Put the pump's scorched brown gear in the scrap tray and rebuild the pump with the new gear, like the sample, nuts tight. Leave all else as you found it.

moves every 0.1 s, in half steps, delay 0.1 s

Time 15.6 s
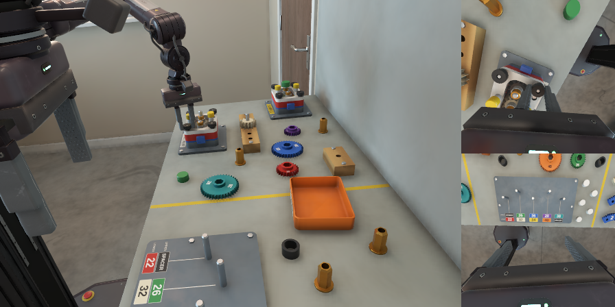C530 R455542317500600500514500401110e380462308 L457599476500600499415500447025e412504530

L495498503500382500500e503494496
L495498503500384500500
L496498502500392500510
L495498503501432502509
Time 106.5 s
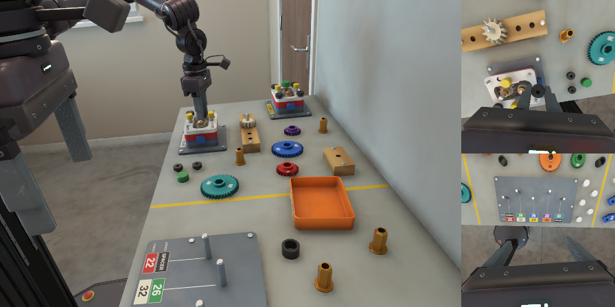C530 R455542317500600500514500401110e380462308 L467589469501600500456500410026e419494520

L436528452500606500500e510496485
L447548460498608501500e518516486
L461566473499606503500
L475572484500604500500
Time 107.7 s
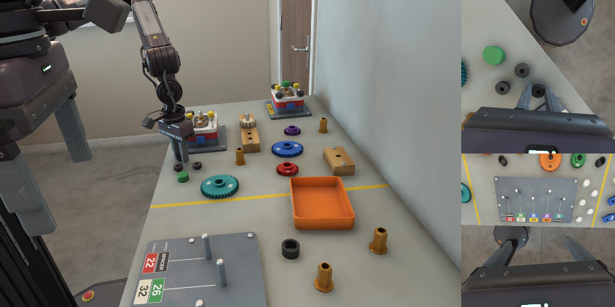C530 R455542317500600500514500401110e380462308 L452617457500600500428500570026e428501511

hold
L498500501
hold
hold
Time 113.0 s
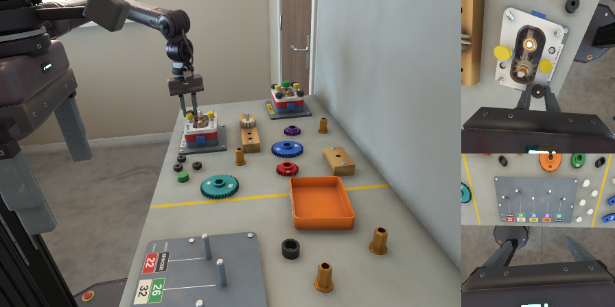C530 R455542318500600500514500401110e380462308 L456599503500600499410500456025e396508540

L498498501500382500500e504500498
L498498501500382500500e504488498
L496498502500384500500
L496498502500382500500e502502499
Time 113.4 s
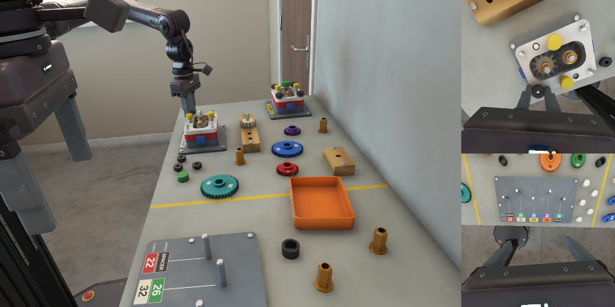C530 R455542318500600500514500401110e380462308 L457599503500600499479500402025e396508540

L496498502500390500510
L498498501500432500509
hold
L498498501500496500500
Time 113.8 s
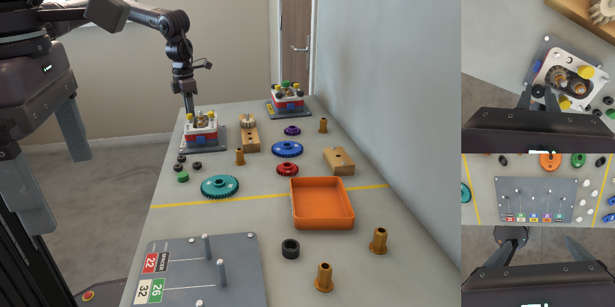C530 R455542318500600500514500401110e380462308 L457599503501600500541500409025e396509540

hold
hold
L497500499
hold
hold
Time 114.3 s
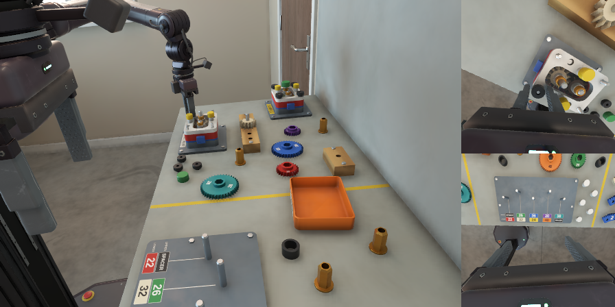C530 R455542318500600500514500401110e380462308 L457599503501600500542500409034e396509540

L497498499500550500500
L497498499500600500500e505492497
L498500501500616500500
L498500501500616500500
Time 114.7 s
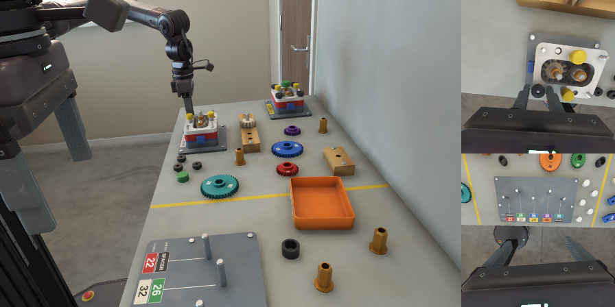C530 R455542318500600500514500401110e380462308 L456599503500600499484500401034e396508540

L498498501502616499500e508488494
L498498501502616499500
L497498499500616500500
L497498499498616501500e506484494
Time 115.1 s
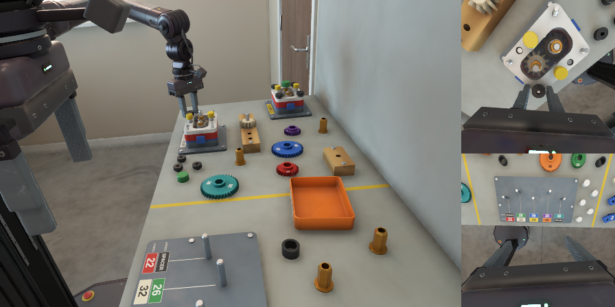C530 R455542318500600500514500401110e380462308 L456599503500600500413500451034e397506540

L498498501500616500500
L498498501500616500500
L496500500500616500500
L498500501499616498500e504486495
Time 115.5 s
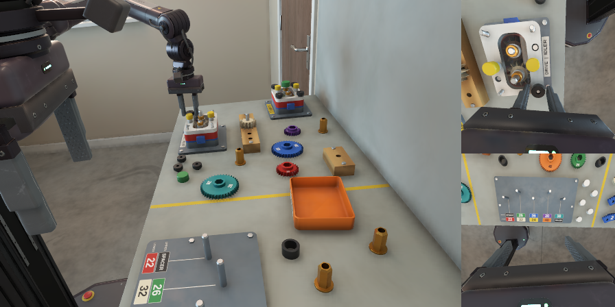C530 R455542318500600500514500401110e380462308 L456599503499600500407499536034e397503539

L498498501499616498500
L497498499500618500500
L497498499500618500500e511484490
L498500501500616500500e504498498
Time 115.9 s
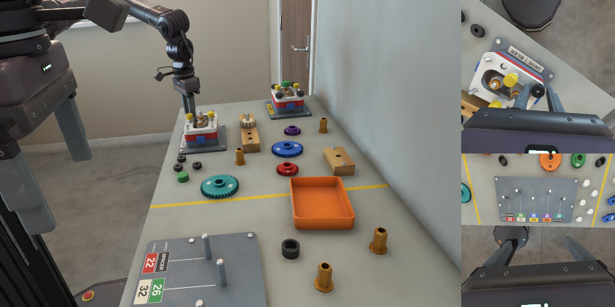C530 R455542318500600500514500401110e380462308 L456599503499600500470500595034e398500538

L498498501500616500500
L496500502500616500500
L498498501499616498500e500500500
L497498499500616500500
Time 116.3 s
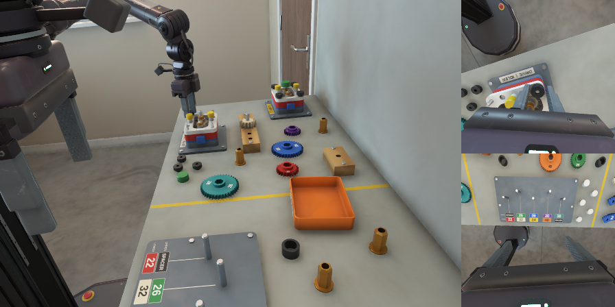C530 R455542318500600500514500401110e380462308 L456599504500600500555500583034e398500538

L497500499500616500500
L497498499500608500483
L497498499500566500500e499506503
L498498501500524500500
